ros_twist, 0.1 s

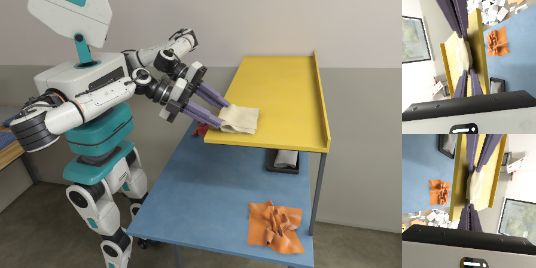R 612 -101 410, 80 22 -56, 56 6 83, 2. L 600 16 409, 83 -5 -55, -55 -5 -83, 10. Base. Camera 887 -815 841, -36 77 -52, 92 37 -9

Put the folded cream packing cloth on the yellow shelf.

right_twist: {linear: {x: 0.000, y: 0.009, z: -0.002}, angular: {x: 0.00, y: 0.00, z: 0.00}}
right_gripper: {position: 0.016}
left_twist: {linear: {x: 0.000, y: 0.000, z: 0.000}, angular: {x: 0.00, y: 0.00, z: 0.00}}
left_gripper: {position: 0.016}
cmd_vel: {linear: {x: 0.000, y: 0.000}, angular: {z: 0.00}}
